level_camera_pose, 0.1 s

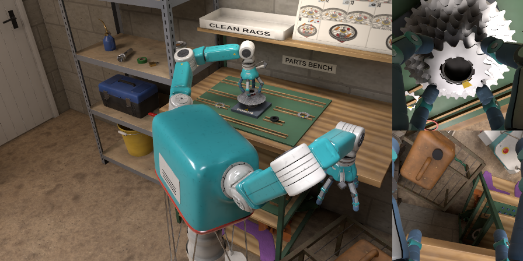R 377 821 850, 0 100 0, -44 0 90, 126, tips 0 -73 123, 72 0 123, 0 72 123, -72 0 123. L 207 850 1618, 10 99 3, 93 -9 -37, 63, tips 0 38 123, 39 0 123, 0 -39 123, -38 0 123. Base. Camera 1824, -4 55 83, 100 7 0
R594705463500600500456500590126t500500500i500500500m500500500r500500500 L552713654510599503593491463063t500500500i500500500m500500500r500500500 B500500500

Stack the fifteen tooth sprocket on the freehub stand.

L552713654510599503593492463048t500498500i498500499m500503500r502500500
